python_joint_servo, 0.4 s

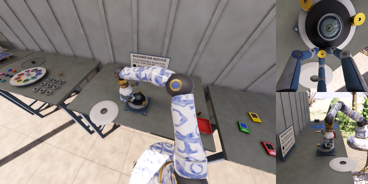R joints -16 49 55 81 -46 76 -119, 432 370 86, 6 -11 -99, -97 -25 -3, 18, tips 0 -18 146, 16 8 146, -14 7 144. Torso joints 500. Base. Head 17 48. Camera 16 174 673, 64 19 -74, 29 -96 0
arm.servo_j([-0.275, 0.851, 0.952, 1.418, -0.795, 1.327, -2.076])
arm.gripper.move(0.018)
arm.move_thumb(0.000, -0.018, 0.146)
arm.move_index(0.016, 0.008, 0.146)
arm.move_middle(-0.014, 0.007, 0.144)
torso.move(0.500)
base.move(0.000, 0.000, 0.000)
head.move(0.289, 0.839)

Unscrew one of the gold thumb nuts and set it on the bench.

arm.servo_j([-0.257, 0.864, 0.984, 1.423, -0.822, 1.336, -2.261])
arm.gripper.move(0.003)
arm.move_thumb(0.000, -0.008, 0.141)
arm.move_index(0.003, 0.000, 0.139)
arm.move_middle(0.000, 0.004, 0.138)
head.move(0.287, 0.839)
